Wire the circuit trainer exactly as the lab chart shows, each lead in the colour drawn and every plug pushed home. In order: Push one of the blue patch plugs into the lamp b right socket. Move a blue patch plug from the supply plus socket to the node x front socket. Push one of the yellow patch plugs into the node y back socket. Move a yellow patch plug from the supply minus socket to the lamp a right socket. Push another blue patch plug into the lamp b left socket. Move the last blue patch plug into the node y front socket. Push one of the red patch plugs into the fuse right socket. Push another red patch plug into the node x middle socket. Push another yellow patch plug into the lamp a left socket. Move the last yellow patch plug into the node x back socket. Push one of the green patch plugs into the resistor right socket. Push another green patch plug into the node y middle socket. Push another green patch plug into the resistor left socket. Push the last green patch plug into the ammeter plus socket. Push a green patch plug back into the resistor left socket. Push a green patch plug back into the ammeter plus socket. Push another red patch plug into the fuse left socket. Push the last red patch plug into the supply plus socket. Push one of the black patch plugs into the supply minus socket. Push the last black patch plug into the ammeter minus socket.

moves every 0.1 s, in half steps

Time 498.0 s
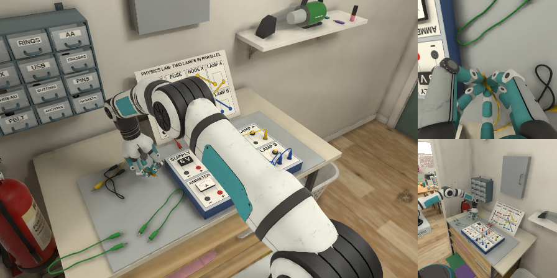C539 R452692438526596487414529543015t500474633i511496640m506508647r494508647l489496640e491584375

Rt500509505i508498500m489488490r510489492l492498500
Rt500510505m489489491
Rt500510503i510498501m496498498r505498498l490498501
Rt500510503i505499502m499503502r502503501l495499502
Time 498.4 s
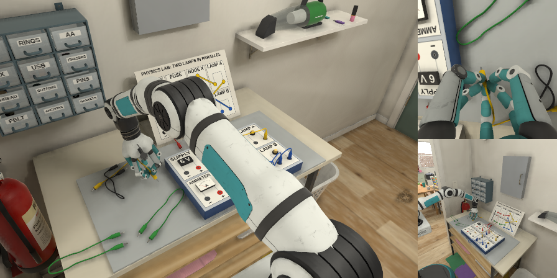C539 R452692438526596487414529543005t500481641i520493640m505502645r494503646l480493640e491584375

Rt500510502i502499502m500504502r501503501l498499502
Rt500510502m500503502r501502501
Rt500508502m500503501r502501500
Rt500500504m499501500r503498498
